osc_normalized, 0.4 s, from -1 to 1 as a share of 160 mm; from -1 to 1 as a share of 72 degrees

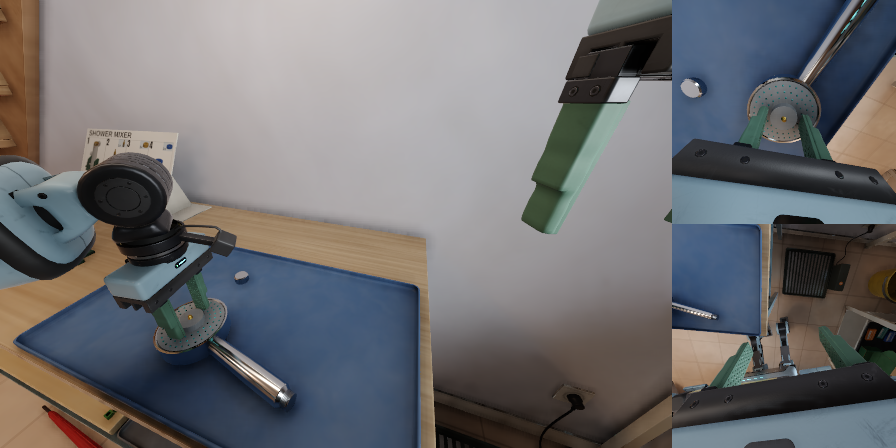R 387 -188 285, 0 0 -100, 1 -100 0, 93. L 494 230 54, -1 1 -100, -98 17 1, 44. Base. Camera 255 0 347, 88 0 -48, 0 -100 0

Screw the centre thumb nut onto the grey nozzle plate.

[0.040, 0.402, -0.201, 0.007, -0.073, 0.148, 0.13, 0.216, -0.030, 0.176, -0.001, -0.001, 0.301, 0.27, 0.000, 0.000, 0.000]
